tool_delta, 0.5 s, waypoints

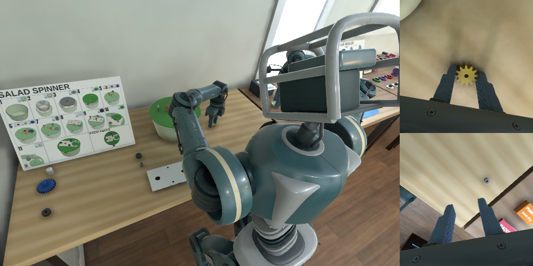R 396 492 780, 0 100 0, 13 0 99, 37. L 126 680 817, -2 100 0, 57 1 82, 32. Base. Camera 695, 6 68 73, 100 -9 0

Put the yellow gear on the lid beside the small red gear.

R500500500 L500500464500500500468 B500500500
